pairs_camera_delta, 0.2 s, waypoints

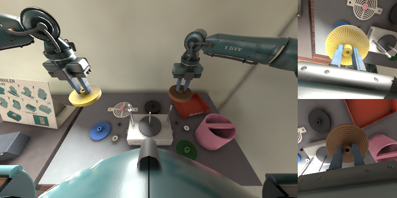R 160 -52 485, 0 70 71, 100 0 -1, 24. L -255 -34 386, 0 70 72, 100 0 0, 24. Base. Head 0 46. Camera 557, 0 -70 -72

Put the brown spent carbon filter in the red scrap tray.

R: position x=+31 y=+9 z=+39 rotation rx=+0.1 ry=+0.1 rz=+0.0 grip=-24 | L: position x=+0 y=+0 z=+0 grip=-24 | base forward=+0 left=+0 turn_left=+0.0
